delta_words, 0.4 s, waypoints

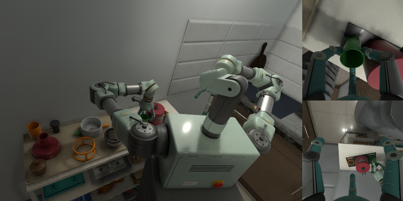R 398 525 723, 0 100 0, -100 0 -9, 142, tips 0 -82 147, 71 41 147, -71 41 147. L 85 763 816, -1 100 0, -20 0 98, 52, tips 0 33 147, 30 -18 146, -30 -17 146. Base. Camera 1672, 10 60 79, 99 -17 0

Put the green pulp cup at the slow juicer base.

R right 0 tipaway 0 L right 0 open 10t500506500i504498500m495497500 B500500500
